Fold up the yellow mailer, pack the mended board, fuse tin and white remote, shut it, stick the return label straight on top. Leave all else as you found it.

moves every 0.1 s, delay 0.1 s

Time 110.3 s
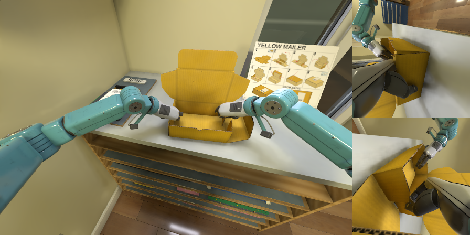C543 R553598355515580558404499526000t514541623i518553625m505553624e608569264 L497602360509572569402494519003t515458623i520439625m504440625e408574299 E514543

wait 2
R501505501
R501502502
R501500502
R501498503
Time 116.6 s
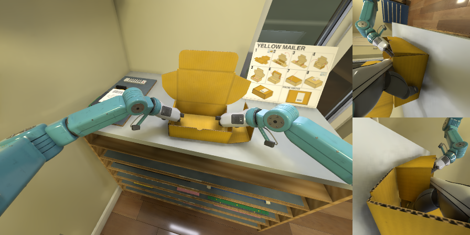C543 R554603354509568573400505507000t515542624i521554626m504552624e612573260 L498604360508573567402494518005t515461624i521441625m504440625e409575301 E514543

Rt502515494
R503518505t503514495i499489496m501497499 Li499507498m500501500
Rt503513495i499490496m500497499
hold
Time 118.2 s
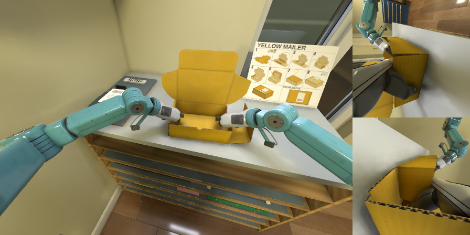C543 R554604353509569572400505507000t515541624i520555626m504553624e611573259 L498604359509573567402495519005t515461624i522441625m504441625e409575300 E514543

Lt504482493
Li499509497
Rt500512495i500490496 Lm500501499
Rt500509497i500493497m500498499 L500513501t504481492
Rt500503499i500498499m500499499 L500516501i499509496
Rt500499500i499501500m500501500 L499519501
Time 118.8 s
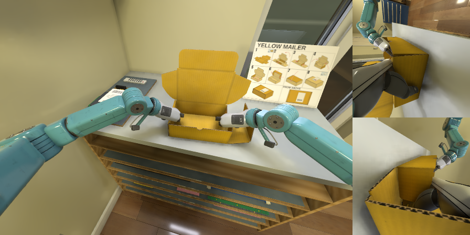C543 R554604353509569572400505507000t514540624i521554626m504553624e611573259 L498604359509573567402495519005t515461624i521442625m504441624e409575300 E514543

R501498501499500499500t500499500i499502500m500502500 L499520501
R502493501i500501500m500501500 Lt505481492
R501482500498501500500i500501500m500501500 Lm501500500
R500471498496502502500t500495500i500504500m500505500
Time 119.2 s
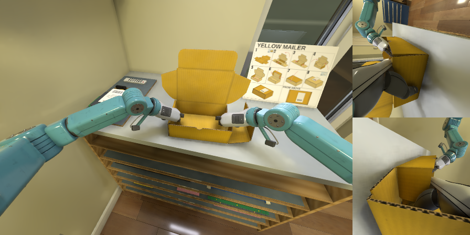C543 R555602353510569572400506507002t514538625i520557626m504555625e612572260 L498604360509574567402495519005t514461624i521442625m504441624e409575300 E514543

R500465496492504505500t501489500i500509500m500510501
R500464496489507508500t501496500i501502500m500503501 Lt506480492
R501466497487508510500t501494500i501504500m500505501
R502468497487508510500t500499500m500502500 Lt506480491
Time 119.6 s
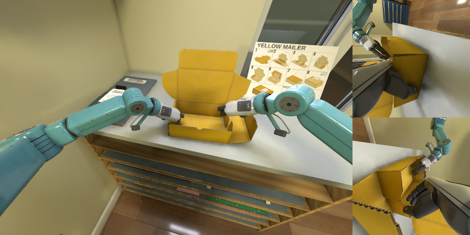C543 R555589351509577564401501513016t515531625i520563626m504562625e613566262 L498604360509574567402495519005t514461624i521442625m505441624e409575300 E514543

R503469497487509510500t500496500i500504500m500505500
R504472498487509510500t500499500i500502500m500502500 Li500509497m499501500
R508480499489510512500t500496500i500504500m500504500
R513488499492510513500t500498500i500502500m500502500 Lt507480491
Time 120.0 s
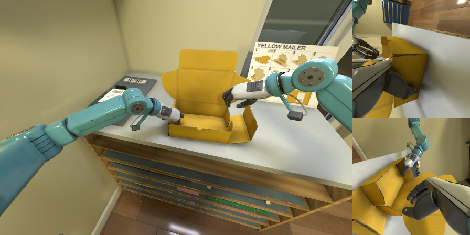C543 R556575348504588547404490527021t515529625i521565626m504565625e612559265 L498604360509574567402495519005t514461623i521442625m505441624e409575300 E514543

R518494500494511513500t500495500i500505500m500505500 Lm500501500
R519498501495511513500t500498500i500501500m500502500
R519500500495511514500t500495500i500505500m500505500 Lt507479492
R520500500496511514500t500498500i500501500m500501500
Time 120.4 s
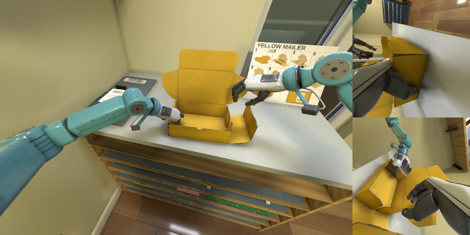C543 R562571346493592538413476543028t515525625i521569626m504569625e615559261 L498604360509574567402495519005t515461623i522442625m504441625e409575300 E514543

R520500500496511514500t500494500i500506500m500505500e511503485
R519500501495512513500t500498500i500501500m500501500
R520501501495512513500t500494500i500506500m500506500
R519501500496511514500t500498500i500501500m500501500 Lt507479491i499510497
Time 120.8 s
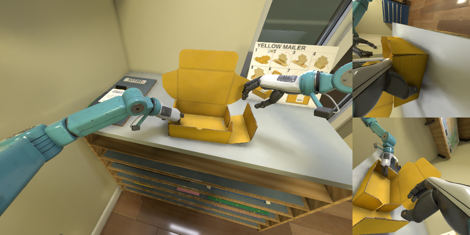C543 R569571346480592534428463559036t515521625i521573626m504573626e620561255 L498604360509574567402495519005t515461624i522442625m504441625e409575300 E514543

R519503500496511514500t500494500i500506500m500506500
R518506501495512513500t500498500i500501500m500501500
R518509502496512513500t500495500i500505500m500505500
R516513502496512513500 Li499510496
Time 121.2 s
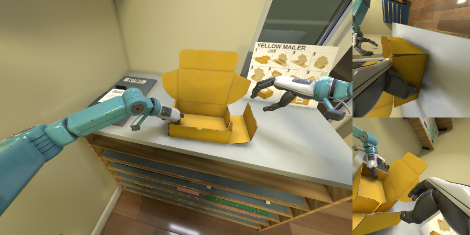C543 R577571345468589533448454572045t515517625i521577626m504577626e623564249 L498604360509574567402495519005t515461624i521442625m504441625e409575300 E514543

R515519503496513512500 Lt508478491
R513524504496514511500 Lm501501500
R512527504497514511500
R511527504497513511500
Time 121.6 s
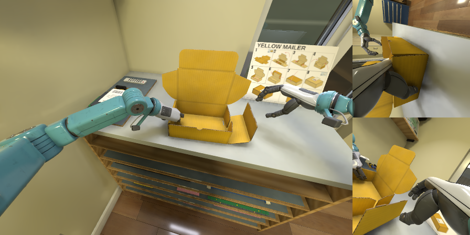C543 R583578345458584535472451583051t514514625i521580626m504580626e625568242 L498604360509574567402495519005t515461624i521442625m504441625e409575300 E514543

R511526504497513511500 Lt508478490m500501499
R509523504497511510500
R505514503498507506500
hold
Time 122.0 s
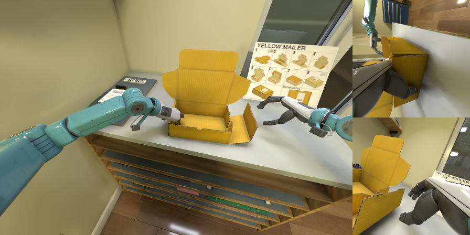C543 R587588346452578540495452588051t514514625i521580626m504580626e625573237 L498604360509574567402495519004t515461624i521442625m505441625e409575300 E514543

Li500510496
Lt508478490m499501500
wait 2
R501502503
R501503504
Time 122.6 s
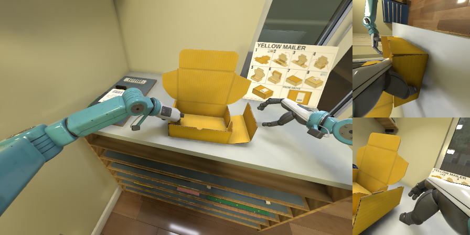C543 R587589347452578541498453588051t514514625i521580626m504580626e625573236 L498604360509573567402495518004t515461623i522442625m504441625e409575300 E514543

hold
hold
R499503502
R494512502501502501500 Lm501501499
